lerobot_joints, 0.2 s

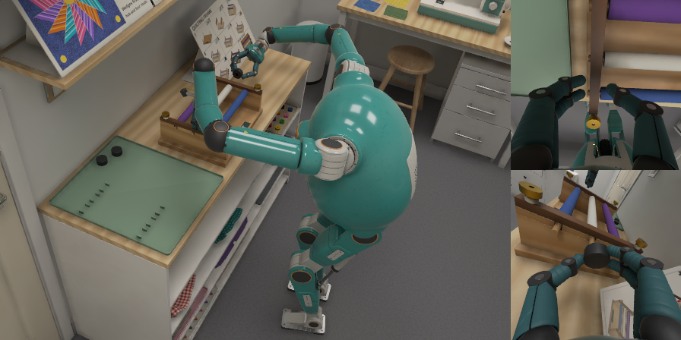R joints 39 87 -36 73 -10 72 135, 501 -387 121, 30 91 -28, 86 -13 49, 31, tips 0 -25 145, 12 23 146, -12 24 146. L joints 109 36 -68 81 -86 97 -30, 524 15 151, 0 0 -100, -14 -99 0, 29, tips 0 24 145, 12 -22 146, -12 -23 146. Torso joints 433. Base. Camera 66 1439 1403, 12 -70 -70, -96 -25 8
{"right_j1.pos": 39.1, "right_j2.pos": 87.1, "right_j3.pos": -36.0, "right_j4.pos": 73.4, "right_j5.pos": -9.6, "right_j6.pos": 71.9, "right_j7.pos": 134.8, "right_grip.pos": 25, "right_thumb_x.pos": 0.0, "right_thumb_y.pos": -24.7, "right_thumb_z.pos": 144.9, "right_index_x.pos": 11.5, "right_index_y.pos": 22.5, "right_index_z.pos": 145.9, "right_middle_x.pos": -11.5, "right_middle_y.pos": 24.3, "right_middle_z.pos": 146.1, "left_j1.pos": 109.3, "left_j2.pos": 36.5, "left_j3.pos": -68.5, "left_j4.pos": 80.7, "left_j5.pos": -86.5, "left_j6.pos": 96.6, "left_j7.pos": -29.7, "left_grip.pos": 23, "left_thumb_x.pos": 0.0, "left_thumb_y.pos": 23.9, "left_thumb_z.pos": 145.2, "left_index_x.pos": 11.5, "left_index_y.pos": -22.4, "left_index_z.pos": 146.4, "left_middle_x.pos": -11.5, "left_middle_y.pos": -23.0, "left_middle_z.pos": 146.2, "t1.pos": 432.7, "forward.pos": 0.0, "left.pos": 0.0, "turn_left.pos": 0.0}

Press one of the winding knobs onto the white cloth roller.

{"right_j1.pos": 39.5, "right_j2.pos": 85.3, "right_j3.pos": -36.8, "right_j4.pos": 74.7, "right_j5.pos": -10.9, "right_j6.pos": 69.7, "right_j7.pos": 134.4, "right_grip.pos": 12, "right_thumb_x.pos": 0.0, "right_thumb_y.pos": -7.7, "right_thumb_z.pos": 138.9, "right_index_x.pos": 11.5, "right_index_y.pos": 10.5, "right_index_z.pos": 141.9, "right_middle_x.pos": -11.5, "right_middle_y.pos": 11.3, "right_middle_z.pos": 142.0, "left_j1.pos": 109.3, "left_j2.pos": 36.4, "left_j3.pos": -68.5, "left_j4.pos": 80.6, "left_j5.pos": -86.5, "left_j6.pos": 96.6, "left_j7.pos": -29.7, "left_grip.pos": 24, "left_thumb_x.pos": 0.0, "left_thumb_y.pos": 24.3, "left_thumb_z.pos": 145.1, "left_index_x.pos": 11.5, "left_index_y.pos": -22.7, "left_index_z.pos": 146.5, "left_middle_x.pos": -11.5, "left_middle_y.pos": -22.8, "left_middle_z.pos": 146.1, "t1.pos": 432.8, "forward.pos": 0.0, "left.pos": 0.0, "turn_left.pos": 0.0}
